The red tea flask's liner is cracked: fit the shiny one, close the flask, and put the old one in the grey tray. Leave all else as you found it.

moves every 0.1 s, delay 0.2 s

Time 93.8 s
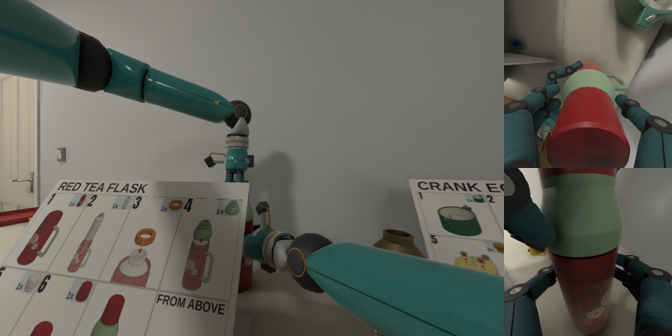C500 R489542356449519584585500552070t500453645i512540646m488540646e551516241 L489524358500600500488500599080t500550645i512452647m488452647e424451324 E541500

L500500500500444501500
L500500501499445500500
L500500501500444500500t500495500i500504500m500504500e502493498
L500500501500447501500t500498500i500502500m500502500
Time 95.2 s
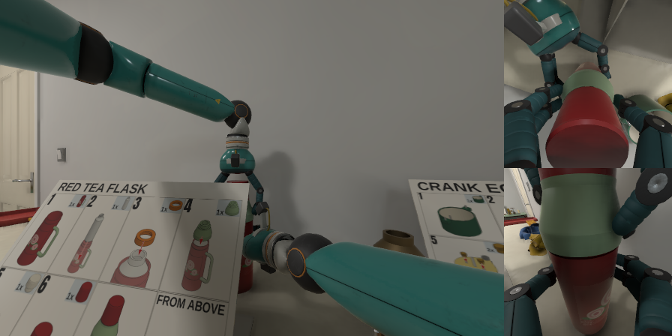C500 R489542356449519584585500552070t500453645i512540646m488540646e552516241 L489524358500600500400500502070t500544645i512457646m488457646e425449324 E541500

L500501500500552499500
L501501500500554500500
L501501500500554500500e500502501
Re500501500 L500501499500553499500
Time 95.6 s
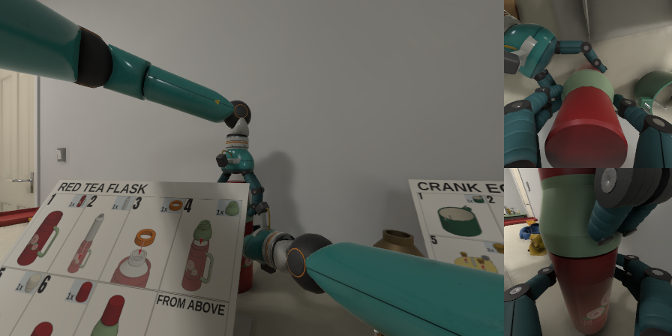C500 R489542356449519584585500552070t500453645i512540646m488540646e552516241 L489524358500600500414500551069t500544645i512457646m488457647e424451324 E541500

L500501499500553499500
L500501500499554499500
L500501500499555500500
L500501499500554500500
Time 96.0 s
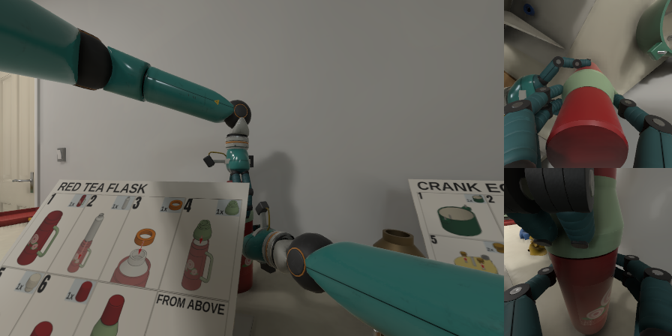C500 R489542356449519584585500552070t500453645i512539646m488540646e551516241 L489524358500600500476500597069t500544645i512457647m488457647e424452324 E541500

L500501499500554499500e498502500
L500501499499554499500
L500501500500555500500
L500501500500555500500
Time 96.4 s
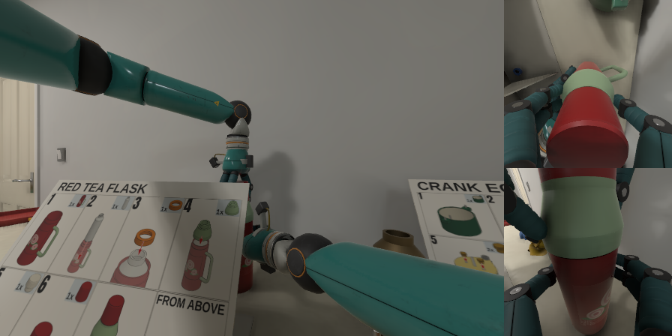C500 R489542356449519584585500552070t500453645i512539646m488540646e551516241 L489524358500600500554500584069t500544645i512457647m488457647e423454325 E541500

L499501499500554500500e498502500
L499501500500553499500
L499501500500554499500
L499501500500554500500
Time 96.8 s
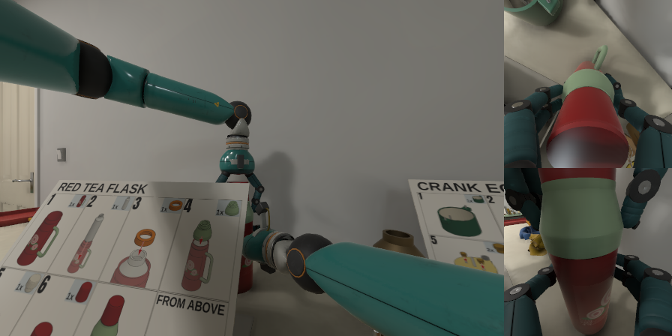C500 R489542356449519584585500552070t500453645i512539646m488540646e551516241 L489524358500600500600500510069t500544645i512457646m488457647e423455325 E541500

L500501500500555500500e500501500
L500501500500554499500
L499501500499554499500
L499501500499554500500
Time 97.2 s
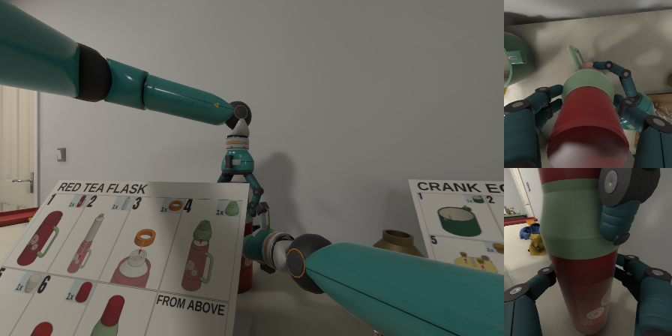C500 R489542356449519584585500552070t500453645i512539646m488540646e551516241 L489525358500600500582500443069t500544645i512457646m488457647e423456326 E541500

L500501501500554500500e500501501
Re501504499 L500502501500552499500
L499501500499545499500
L499501501499536500500
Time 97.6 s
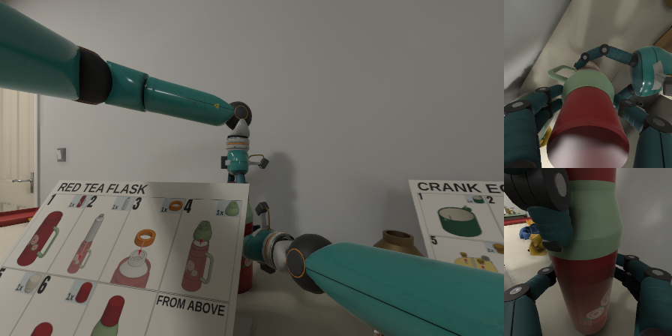C500 R489542356449519584585500552070t500453645i512540646m488540646e551517241 L490525358500600500506500400069t500544645i512457646m488457647e422457326 E541500

L500501501500527500500
L500501500500520500500
L500501500499511500500
L500501501499505500500
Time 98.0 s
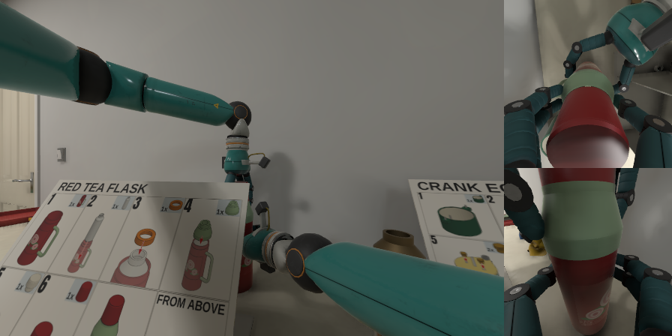C500 R489542356449519584585500552070t500452645i512539645m488540646e551517241 L489525358500600500462500407069t500544645i512457646m488457647e422458326 E541500

hold
L500501500
hold
L500501500500505500500
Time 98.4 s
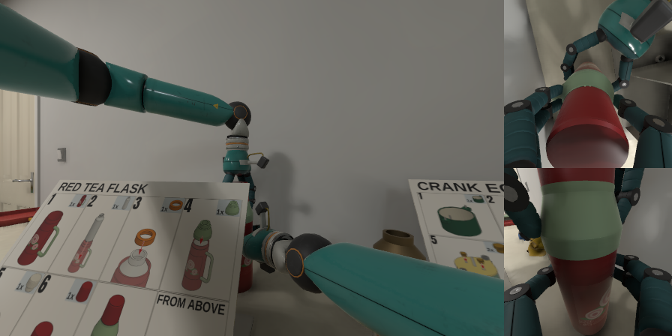C500 R489542356449519584586500552070t500452645i512539645m488539645e551517241 L489525358500600500454500411069t500544645i512457646m488457647e422458326 E541500

L500501500500509500500
L500501500499511500500
Ri500478496m500478496 L500501500499511500500
L501501500499509500500
hold
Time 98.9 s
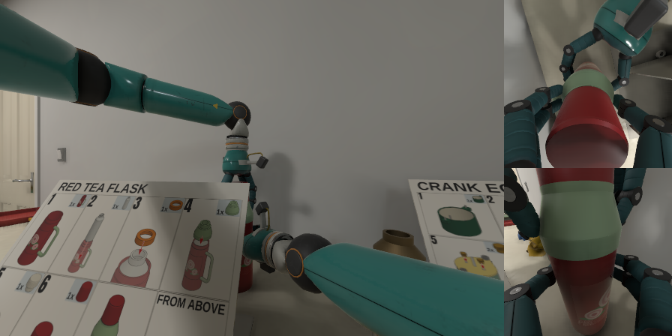C500 R489542357450519584586500551070t500451646i512538645m488539645e550517241 L489525358501600500446500416068t500543645i512457646m488457647e422459326 E541500

hold
hold
R500500496t500518499i500489499m500489499 Lt500485499i500513499m500513499
R500499496t500499500i500499500m500499500 Lt500500501i500500501m500501500
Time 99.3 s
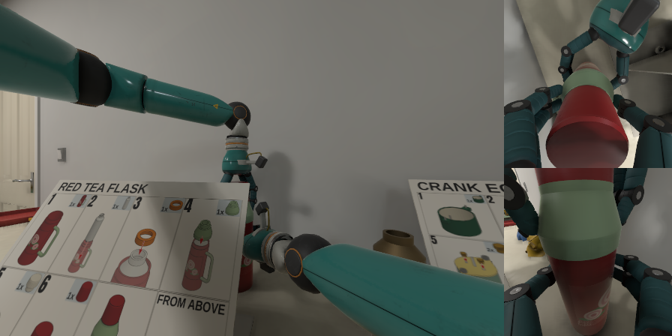C500 R489542357450519585586500551070t500451646i512538645m488538645e550518241 L489525358501600500444500417068t500543645i512457646m488457647e422459326 E541500

Rt500499500i500501500m500501500 Lt500501500i500499500m500499500
Rt500498500i500503500m500503500 Lt500502500i500498500m500497500
Rt500498500i500504500m500504500 Lt500503499i500497499m500496500
Rt500493500i500512501m500512501 L500501499500499500500t500507500i500494500m500494500
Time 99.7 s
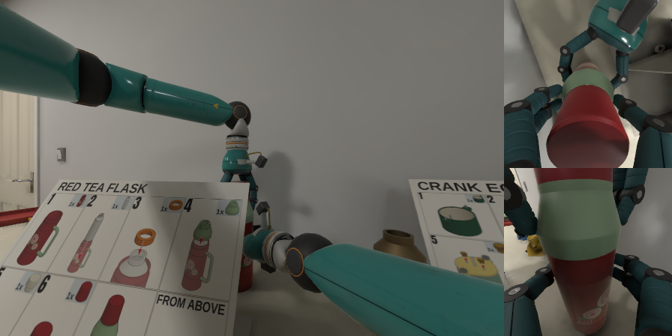C500 R489542356450520584586500551075t500448646i512540645m488540645e551518240 L489525358500600499442500419073t500545645i512455647m488455646e422459326 E541500

R499498499t500490500i500517501m500516501 L500500500500489500500t500507500m500494500
Rt500494500i500513501m500512501 L500500500500477501500t500504500i500497500m500496500
Rt500500499 L500500500500467501500t500501500m500499500
R500501498t500503500i500501500 L500500500500460500500m500501500e501495499
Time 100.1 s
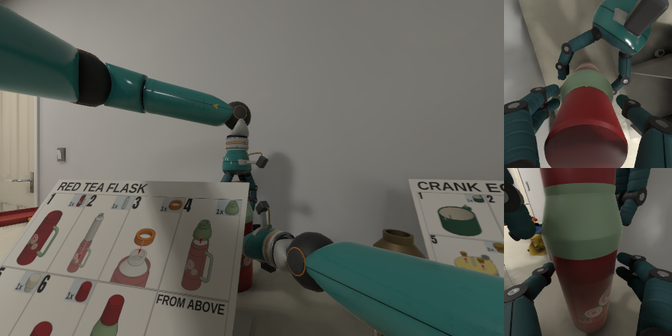C500 R489542356449520584585500552095t500441646i512553646m488553646e551517240 L489525358500600499451500413084t500552645i512450647m488449647e422459326 E541500

R503500493 L500500500500457500500
R508498485 L500500500500456501500
R517494473499500500500 L500501500500456501500
R524488465t500505500i500495500m500495500 L501500500500457500500t500496500i500504500m500504500
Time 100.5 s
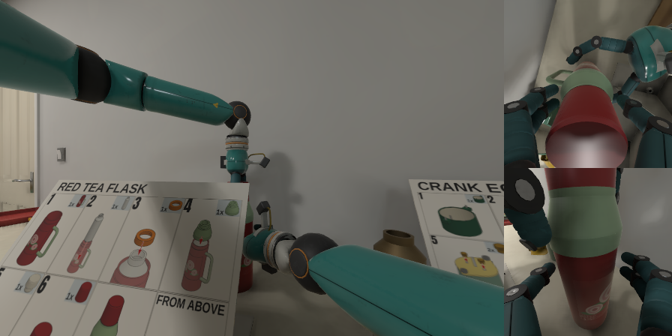C500 R490541354449519584585500552096t500443646i512556646m488556646e552519239 L489525358500600500509500400085t500552645i512450646m488449647e422457326 E541500

R530481463497500498500t500512500i500487500m500488500e531519469 L500500500500457500500t500496501m500503500
R530475466493500496500i500487500m500488500e534503478 L500500500500459501500t500488500i500509500m500509500
R528470474489500494500t500509500i500487500m500488500e533486492 L500500500500474501500t500495500m500506500
R525469482486500492500t500505500i500488500m500488500 L500501500500491500500t500492500m500505500
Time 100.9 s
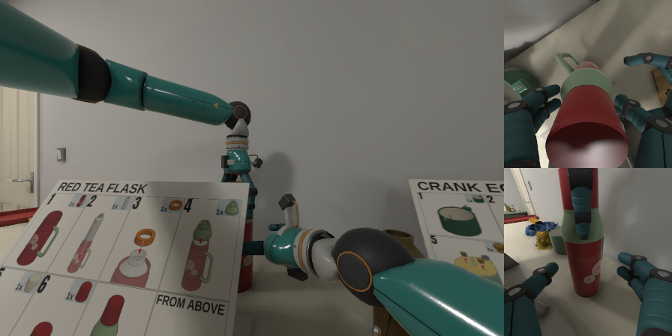C500 R503533338450526583585500552078t500452646i512546646m488547646e565532223 L489524358500600500572500431076t500547645i512454646m488453647e422457326 E541500

R522468487484500491500t500504500i500495500m500495500 Lt500500501m500504500
R522469488483499491500t500505500i500495500m500495500 Lt500488499i500513499m500512499
R521472489483499491500t500507500i500497500m500496500 Lt500477496i500521497m500521497
R522474490484500490500t500504500 Lt500473495i500523497m500522497
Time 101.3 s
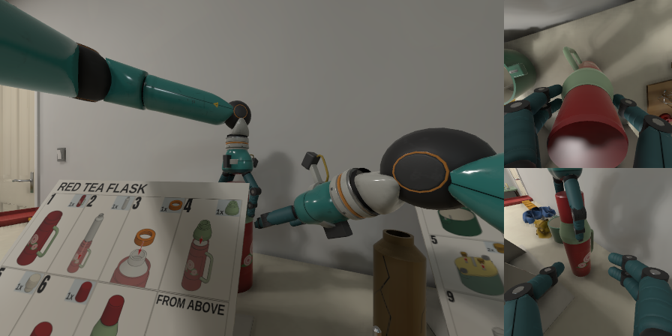C500 R513521331455549574585500552063t500457646i512537646m488538646e576518227 L489524358500600500577500436071t500545646i512456646m488457647e422457326 E541500

R522477491484500490500t500505500i500498500 Lt500470493i500526496m500525496
R523480491484500491500i500498500m500498500 L500501500500501500500t500470493m500525496
R524484492484500491500t500508498i500494499m500494499 L500501500500507500500i500526496
R525487492483500490500t500502500i500498500m500498500 L500501500500516500500
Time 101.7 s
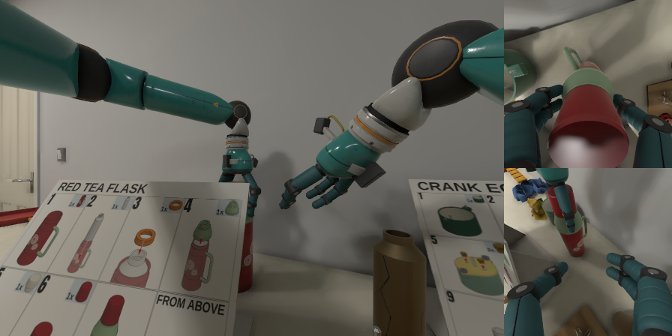C500 R522513327462569562585500552055t500462646i512535646m488535647e580504231 L489524358500600500577500436068t500543645i512458646m488458646e422457326 E541500

R525490493483500490500i500501500m500501500 L500501500500527500500e501499500
R525493494484500490500 L500501500500534500500
R525495494484500491500 L500501500500539500500
R525496494484500491500 L500501500500542500500
